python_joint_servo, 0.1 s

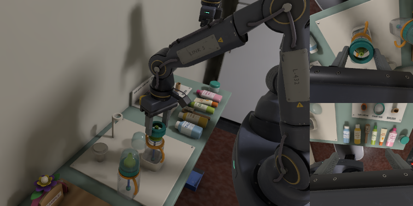R joints -6 2 7 95 -20 88 15, 376 -239 361, 0 0 -100, 0 -100 0, 110. L joints -52 41 -43 101 9 52 156, 442 82 161, 0 0 -100, 55 84 0, 57. Torso joints 535. Camera 315 700 676, 19 -81 -56, -96 -28 9
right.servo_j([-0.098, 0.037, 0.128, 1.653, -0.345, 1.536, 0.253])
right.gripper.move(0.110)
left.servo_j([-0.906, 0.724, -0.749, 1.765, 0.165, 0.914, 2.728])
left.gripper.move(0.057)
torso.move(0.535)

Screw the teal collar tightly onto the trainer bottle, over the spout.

left.servo_j([-0.890, 0.745, -0.737, 1.771, 0.177, 0.886, 2.718])
left.gripper.move(0.049)
